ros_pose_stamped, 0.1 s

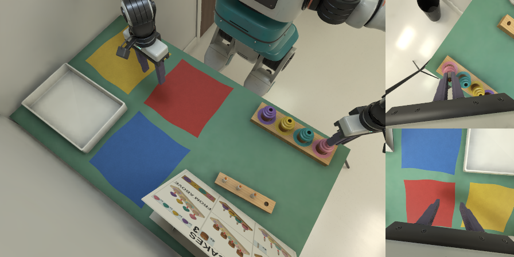R 476 -105 915, 0 0 -100, 0 -100 0, 64. L 279 484 881, 0 0 -100, 77 -64 0, 11. Base. Camera 749 289 1590, -28 -23 -93, -64 77 0
right_pose: {position: {x: 0.4763, y: -0.1049, z: 0.9152}, orientation: {x: 1.000, y: 0.000, z: 0.001, w: 0.002}}
right_gripper: {position: 0.0638}
left_pose: {position: {x: 0.2790, y: 0.4838, z: 0.8808}, orientation: {x: 0.906, y: 0.423, z: -0.001, w: 0.001}}
left_gripper: {position: 0.0109}
base: {forward: 0.0000, left: 0.0000, turn_left: 0.000}

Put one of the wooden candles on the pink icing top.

right_pose: {position: {x: 0.4763, y: -0.1047, z: 0.9152}, orientation: {x: 1.000, y: 0.000, z: 0.001, w: 0.002}}
left_pose: {position: {x: 0.2790, y: 0.4838, z: 0.8758}, orientation: {x: 0.906, y: 0.423, z: -0.002, w: 0.001}}
left_gripper: {position: 0.0081}
